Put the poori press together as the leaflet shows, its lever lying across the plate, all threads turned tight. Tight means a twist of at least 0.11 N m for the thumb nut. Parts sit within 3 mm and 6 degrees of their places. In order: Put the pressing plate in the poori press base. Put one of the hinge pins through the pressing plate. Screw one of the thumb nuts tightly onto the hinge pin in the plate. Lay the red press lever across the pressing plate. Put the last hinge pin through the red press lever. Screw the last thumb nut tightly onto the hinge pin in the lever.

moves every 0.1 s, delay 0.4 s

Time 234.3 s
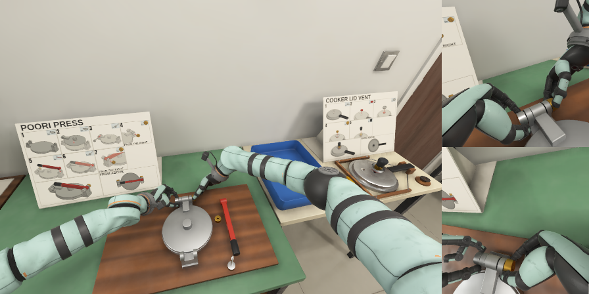C539 R480640354438548438487572568010t513523605i513555605m506536557e561579316 L464640349558581511519500402011t514478604i514445605m505464556e397591264 E487533

R499498494530500507500t500505500i500498500e518552469 L500499502470500494500i499501501
R501498497525501506500t500509498i501492498m500501502e510546469 L501499501475501495500i499502501
R501499500506501502500t501513496i502487496m500500497 L502497499494501499500t499498500i499501500
R500500501486501498500m500500497 L501497496515500504500t500492499i500505499m500499500
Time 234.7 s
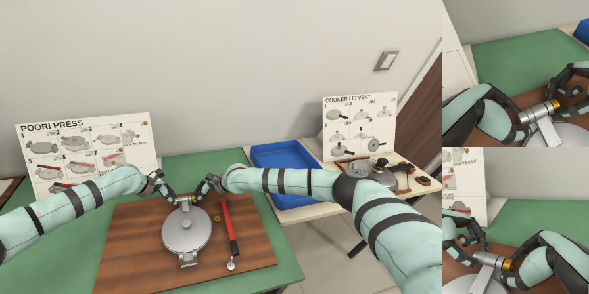C539 R480640353433566465481531593010t513523604i513555605m506536557e575579313 L463640350565572475518454413012t514479604i514446604m505464557e403579277 E487533

R499500502474501494500t501511497i502487497m500500497 L498497495526499506500t501487497i502510496m500500497
R499499504469501493500m500500497e477457528 L498497494531499506500t501486497i502512496
R501500505467501492500i502488496e474481515 L500497494533500506500t501486496i502512496m500500497
R501500504465500492500t501513496m500500497e468499507 L502498494535501506500m500500497e476517474
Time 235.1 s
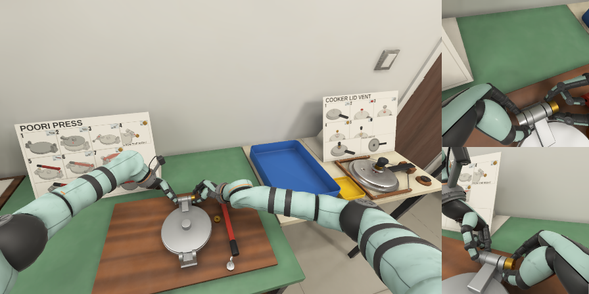C539 R479640352429568482479505598006t513526604i513555605m505536559e580593304 L463640350568559457514431429011t513478604i513446606m505464562e416578284 E487533

R501500502464499493500t501510498i500493498m500500499 L503499493536501506500t499491498i501508498m500500499e486542464
R500500501468499494500t501503499i500499500m500500501 L502498494533500505500t499498499i500503499m500500501e496550461
R499499500477499495500t501500500i500501501 L500498496523499504500t500502500i500500499e503538471
R500498498498500499500t501499499i500502500 L500499499503499500500t500502500e502505497
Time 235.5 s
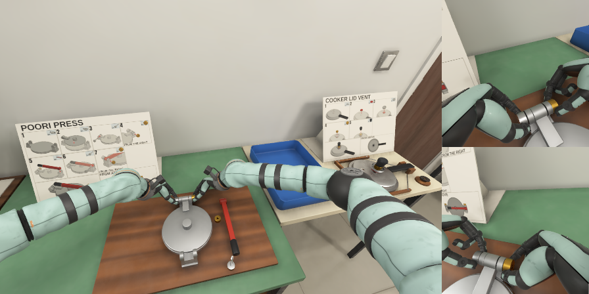C539 R480640353434561457483544588007t513525604i514553605m505536556e573578315 L463640350562577485519467408008t514476604i513447605m505464559e400578275 E487533

R501498497518500503500t501498500i500502500 L500500501483500496500t500502500i501499500e500473523
R503497496531500506500i500502500 L500500503469500494500
R503497496537500507500t500498500i500502500 L498500504463499493500
R502497495536500507500 L498498505464499493500
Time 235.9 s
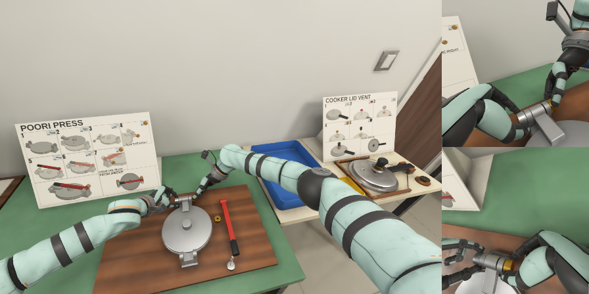C539 R480640354439541432488580559009t512524605i514554605m505536556e557580315 L464639349555581521519512403010t514477604i513445605m505463559e397595261 E487533

R499497493533499508500e525523484 L499497504466500494500m500500501
R498497493530498508500t499505500i499496500m500500506e521549471 L500498502469501494500t499500500i499503500m500500503
R500497496528500507500i499497500e514553466 L500499502472501494500
R502498498517501504500i499501500e506531479 L501498500484500496500i499502500
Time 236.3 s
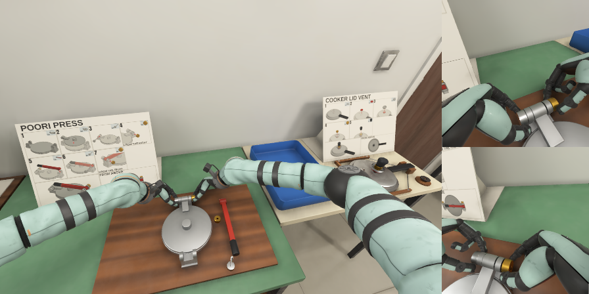C539 R480640353435563458484543589013t513521604i514556605m505536556e571577315 L463641350563576485520466408013t514479604i514444605m505463559e398580273 E487533

R501500500496501500500t500501499i500498499 L502497497505500501500t500494499i501503499
R499501501479501496500t501505498i501492498m500501499 L500497496521500505500t500489498i501508498m500500497
R499500503471501493500t501510497i502487497m500500497 L498496495529500506500t501488497i502510497
R501499505469501492500t501511497i502487497e476467522 L499497494532500506500t500489497i501511496
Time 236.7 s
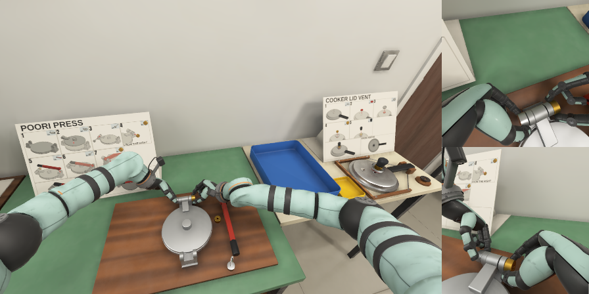C539 R480639352429568484479501598009t513525604i513556606m505536561e580592305 L463640350569556455514428432012t513479604i513446605m505464562e415577284 E487533

R501499505467501492500t501511497m500500497e472492510 L500498494533500507500t500488497m500500497
R501500502464500493500t501513496m500500497e465502506 L503498493535501506500e480528471
R501500502466499493500t500507498i500495498m500500499 L503498494534501505500t499494499i501505499m500500499e490550462
R499499501471499494500t500501500i500501500m500500502 L500499495530499505500t500501500i500501500m500500502
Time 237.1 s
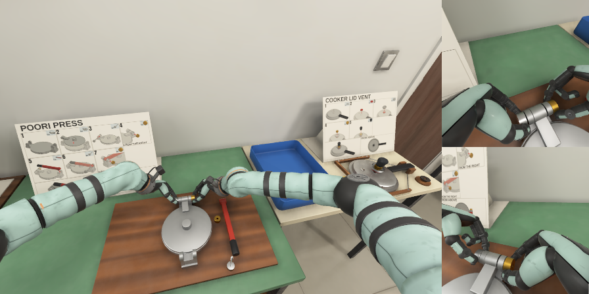C539 R480640353433565464482532593007t513525604i513554605m505536560e577581312 L463640350564573476518455413009t514477604i513447605m505463560e405576279 E487533

Rt500499500m500500502 L500499497515499502500t500502500i501500500m500500502
R501498498507499501500t501499500i500502500 L500500500494499498500t500503500i501500500
R502497497524500504500t501499500 L501501502477500495500
R503497496533500506500 L500500504467499494500t500501500e509454538
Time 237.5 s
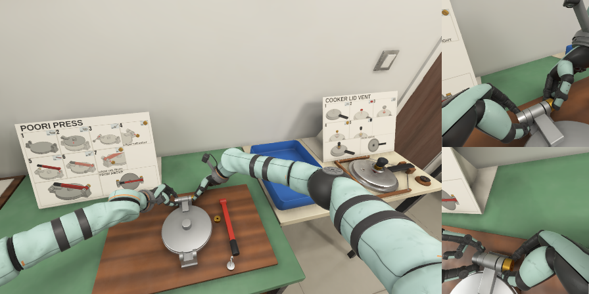C539 R480640354438545436487575565008t512524604i513553605m505536558e563579315 L464639349557581515519504402009t514476604i513446605m506463558e396587267 E487533

R503497496536500507500 L497498505464499494500t500499500e519470533
R501497494534500508500e528506492 L498497504465500494500i499499500m500500501e527488526
R498497492532499508500i499500500m500500503e524533480 L499498503467501493500t498500500i499500500m500500503e536497524
R499497494530499507500i500497500e519550470 L500499502469501494500t499499500i500501500
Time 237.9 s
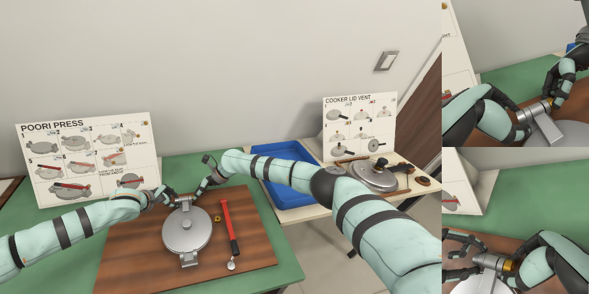C539 R480640354437554444486563576011t513522604i513555605m505536559e564579315 L464641349560580503519489403012t514479604i514445605m506463559e396586268 E487533

R501498497527500507500t500502500i500499500 L501499501473500495500t499494499i500506499m500500501
R501499499511501503500t500507498i501493498m500500499 L501498499490500498500t500489497i501510497m500500498
R500500501489501498500t501512497i502489497m500500497 L501497497511500503500t501486496i502512496m500500497
R499500501475501495500t501512497i502488497 L499497495525500506500t502488497i502512496
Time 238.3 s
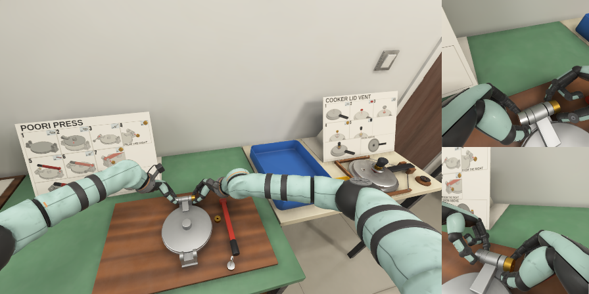C539 R480640352431568474480516597012t513522604i513556605m505536561e578583311 L463640350567565464516440422013t513479604i513445605m506463561e407578280 E487533

R500499503470501493500t501510497i501490497m500500497 L499497494530500506500t502487497m500500497
R501499505469501492500t501510497i501489496m500500497e475475518 L500497494532500506500
R501500504467501492500e470498507 L501498494534500506500t500488497m500500497
R500500502464500493500t501511497i501491497m500500498e462504504 L503499493535501506500t499489497i501510497e483535468
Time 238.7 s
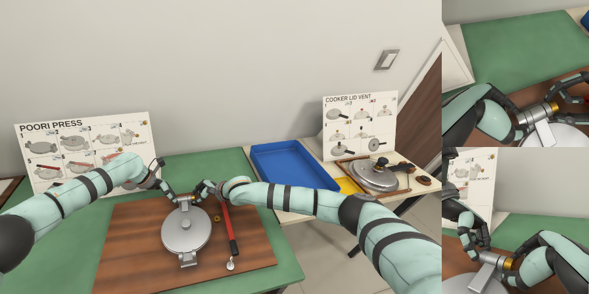C539 R479640352430567476479513597007t513526604i514554605m505536560e579590306 L463640350567564462516437424009t513476604i513447605m506463560e412577283 E487533

R500500502467499494500t500505499i500497500m500500501 L503499494532501505500t500496499i501504499m499500500e493552462
R500500501473499495500t501500500i500501500 L500499495528500505500t500501500i500501500m500500502e501550464
R500499499483499496500t501499500i500502500 L500500497518499503500t500502500i501500500e505532477
Lt500502500i500500499
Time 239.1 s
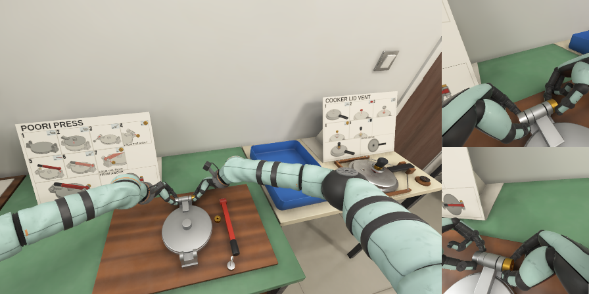C539 R480640353435558451485554583007t513525604i514553604m506536557e570579315 L463640350561579494520477405009t514476604i513447605m506463557e398577274 E487533

R501498498499500500500 L501499499502499500500
Lt500501500
L500499499
hold
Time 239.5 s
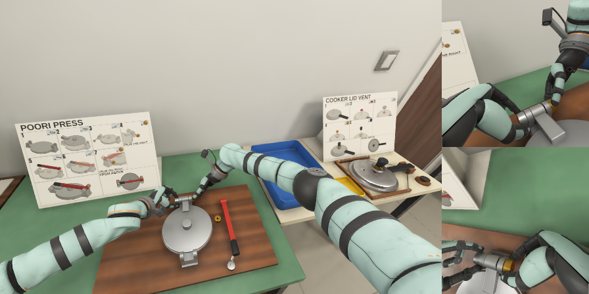C539 R480640354440538430489583554010t512523604i514554604m506536558e554580315 L464639349555580525519517403011t514477604i513445605m506463558e397595260 E487533

hold
R501498498502500500500 L500499499498500500500
R501498498511500502500 L501499500489500498500i500501500
R502497497521500504500 L500499502479500496500i500501501
